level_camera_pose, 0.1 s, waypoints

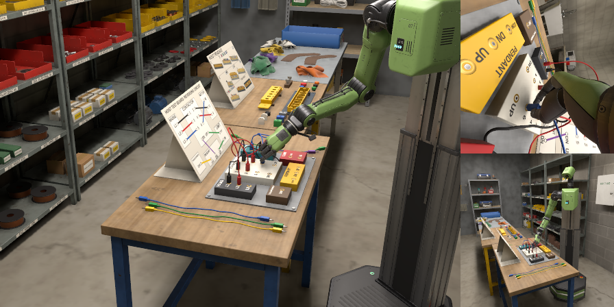R 137 814 1852, -55 77 32, -51 0 -86, 1, tips 15 36 124, 18 59 124, 6 44 65, -10 42 57. Base. Camera 1676, 0 40 92, 100 -1 0
R534703713445577532449500414001t500500500i500500500m500500500r500500500 B500500500

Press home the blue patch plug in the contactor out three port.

R534703713444577532450500413000t504520492i501482493m500501498r500501498
